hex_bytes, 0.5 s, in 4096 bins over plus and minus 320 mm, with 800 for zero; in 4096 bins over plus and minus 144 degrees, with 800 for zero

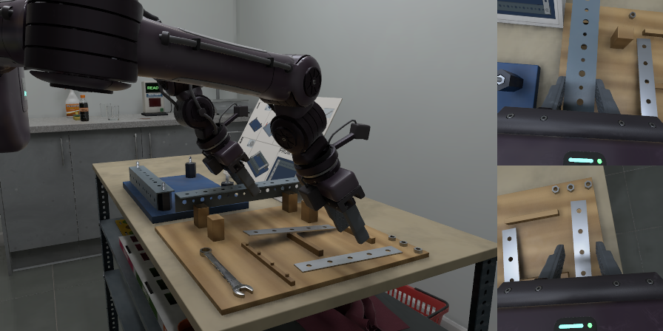R 171 246 648, 46 87 19, 37 1 -93, 46. L -2 229 865, 51 82 26, 45 0 -90, 42. Base. Camera 309, 0 20 98, 100 1 0

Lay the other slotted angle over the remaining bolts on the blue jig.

8008008008008008009438AE6F36B87757FD8C2B51800800800
